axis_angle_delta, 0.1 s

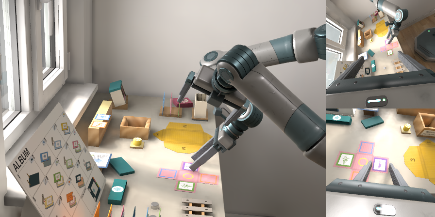R 550 -230 21, 57 -28 -77, -44 -90 0, 64. L 656 57 338, -7 -73 -68, -84 41 -36, 128. Base. Camera 1132 1141 784, -29 -89 -36, -95 29 6

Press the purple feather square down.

right position: -0.3 -2.0 0.1; rotation: 0.50 -0.83 0.25 0.1
left position: 0.0 0.0 0.0; rotation: -0.01 -1.00 -0.01 0.1
base: 0.0 0.0 0.0
